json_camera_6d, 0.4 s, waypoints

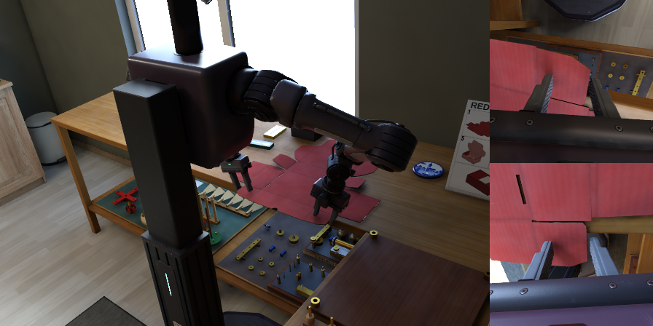R 252 171 1521, -9 76 64, 76 47 -44, 48. L -4 89 1725, 32 89 31, -70 1 71, 48. Base. Camera 1723, -12 -86 -49
{"right": {"position": [0.252, 0.171, 1.521], "rotation": [0.637, -0.447, 0.628, 0.765, 0.467, -0.444], "gripper": 0.048}, "left": {"position": [-0.004, 0.089, 1.725], "rotation": [-0.637, 0.448, -0.627, -0.700, 0.006, 0.715], "gripper": 0.048}, "base": [0.000, 0.000, 0.000]}

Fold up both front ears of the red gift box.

{"right": {"position": [0.244, 0.165, 1.525], "rotation": [0.638, -0.447, 0.627, 0.764, 0.466, -0.445], "gripper": 0.048}, "left": {"position": [0.004, 0.088, 1.716], "rotation": [-0.636, 0.449, -0.627, -0.700, 0.005, 0.714], "gripper": 0.048}, "base": [0.000, 0.000, 0.000]}
